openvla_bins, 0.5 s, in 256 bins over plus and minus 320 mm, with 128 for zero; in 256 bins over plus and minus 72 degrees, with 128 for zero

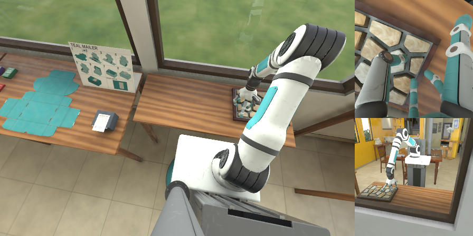R 443 -91 936, 6 59 81, -78 -48 41, 56, tips 0 -35 147, 110 -35 132, 20 28 147, -23 31 148, -110 -35 132. Base. Camera 894, 0 -39 -92

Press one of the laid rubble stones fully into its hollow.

137 131 91 146 161 190 134 128 124 128 128 128 128 130 131 128 127 130 128 128 128 128 128 128 128
